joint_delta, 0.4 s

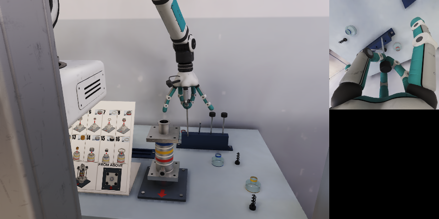R joints 23 61 74 -5 45 -18, 647 -269 186, -2 -6 -100, 100 -2 -2, 1, tips 0 -6 140, 89 -29 145, 6 8 142, -6 7 141, -97 -32 142. Torso joints 936. Base. Camera -326 -287 520, 94 11 -34, 11 -99 -1

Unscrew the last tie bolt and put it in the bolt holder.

R500526489499482502499t500502499i499500500m497496498r502499500l498499498 B500500500
